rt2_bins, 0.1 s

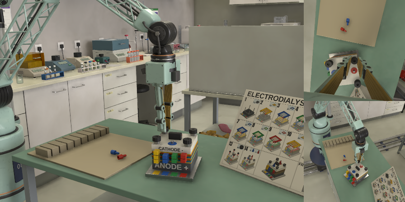R 845 -183 994, 0 0 -100, 40 92 0, 26. Base. Camera 1005 -1465 1397, -15 96 -23, 99 15 -3

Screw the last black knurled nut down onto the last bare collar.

0 128 128 127 128 128 126 228 128 128 128
